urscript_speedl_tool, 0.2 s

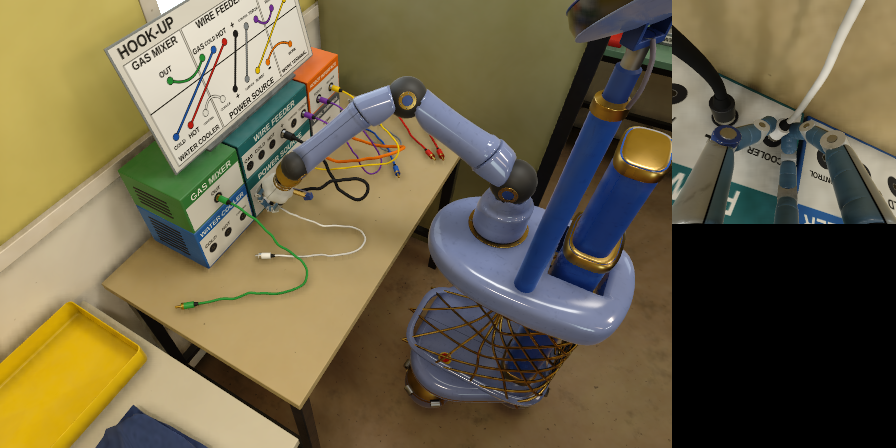R -248 1043 977, -44 84 31, -58 0 -81, 9, tips 0 -17 148, 6 9 146, -3 9 146. Base. Camera 1911, -3 76 64, 100 4 0

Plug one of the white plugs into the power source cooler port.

speedl(in_tool([-0.020, 0.009, 0.006, 0.03, 0.01, 0.04]), a=5)
rq_move(181)
set_thumb([0.000, 0.000, 0.000])
set_index([0.000, 0.000, 0.000])
set_middle([0.000, 0.000, 0.000])
set_base([0.000, 0.000, 0.00])
